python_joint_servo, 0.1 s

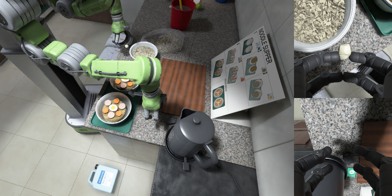R joints 27 -2 81 33 135 129 33, 535 -422 914, 17 -5 -98, 28 96 0, 37, tips 18 -26 146, 18 27 146, -18 27 146, -18 -27 146. L joints -20 -56 91 78 56 -128 109, 378 40 881, 13 -24 -96, -77 -63 5, 12, tips 19 16 130, 18 -12 130, -18 -6 128, -18 7 128. Torso joints 654. Base. Camera 481 -696 1488, 3 51 -86, 100 -4 1
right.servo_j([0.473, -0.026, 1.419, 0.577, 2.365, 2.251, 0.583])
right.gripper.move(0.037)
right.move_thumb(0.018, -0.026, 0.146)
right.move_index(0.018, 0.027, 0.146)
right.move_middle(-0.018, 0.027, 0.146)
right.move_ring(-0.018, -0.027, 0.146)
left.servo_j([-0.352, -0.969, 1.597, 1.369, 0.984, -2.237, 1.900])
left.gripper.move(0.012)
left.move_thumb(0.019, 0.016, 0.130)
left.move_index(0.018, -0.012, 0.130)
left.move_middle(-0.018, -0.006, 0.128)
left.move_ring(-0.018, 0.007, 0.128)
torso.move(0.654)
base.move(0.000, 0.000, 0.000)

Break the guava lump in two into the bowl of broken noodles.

right.servo_j([0.418, -0.071, 1.406, 0.647, 2.363, 2.205, 0.673])
right.move_thumb(0.018, -0.027, 0.146)
left.servo_j([-0.285, -0.921, 1.579, 1.360, 1.076, -2.244, 1.710])
left.gripper.move(0.000)
left.move_thumb(0.019, 0.011, 0.127)
left.move_index(0.018, -0.004, 0.126)
left.move_middle(-0.018, -0.004, 0.126)
left.move_ring(-0.018, 0.004, 0.126)
